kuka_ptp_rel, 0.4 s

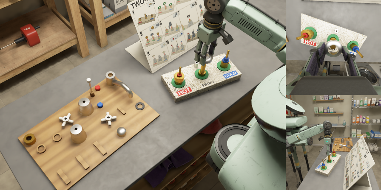R joints 102 109 -64 105 116 -109 19, 520 -300 142, 0 0 -100, -13 -99 0, 50. Torso joints 580. Base. Camera 172 435 943, 40 -44 -80, -75 -66 -1

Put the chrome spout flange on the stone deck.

PTP_REL {A1 0.15, A2 -0.54, A3 -0.23, A4 0.77, A5 -0.38, A6 0.32, A7 0.31}
GRIP(42.5)
